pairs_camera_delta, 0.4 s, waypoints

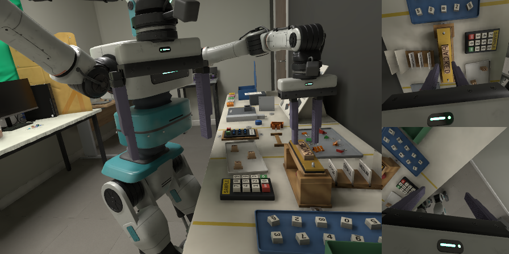R -32 24 414, 12 95 28, -88 23 -42, 128. L 310 32 639, 12 95 28, -98 7 17, 40. Base. Camera 378, -12 -95 -29

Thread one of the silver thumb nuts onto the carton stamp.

R: position x=+0 y=+0 z=+0 | L: position x=+73 y=-61 z=+131 rotation rx=-2.9 ry=-24.4 rz=-7.2 | base forward=+0 left=+0 turn_left=+0.0
